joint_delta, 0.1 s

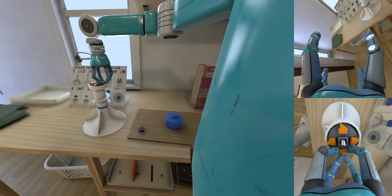R joints 71 57 -66 77 -95 89 -51, 546 -347 234, 1 -5 -100, -9 -99 5, 12, tips 0 -17 122, 18 0 122, 0 8 118, -6 0 117. L joints 0 100 22 143 -94 37 -69, 383 254 457, 70 -53 -48, -66 -74 -15, 126, tips 0 73 123, 73 0 123, 0 -73 123, -73 0 123. Torso joints 543. Base. Head -57 26. Camera 127 -77 369, 50 -75 -43, -83 -55 0

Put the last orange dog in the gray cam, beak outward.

R500498500497500500499488t500506498i492498496m500499500r501500500 L500500500500500499500500 B500500500
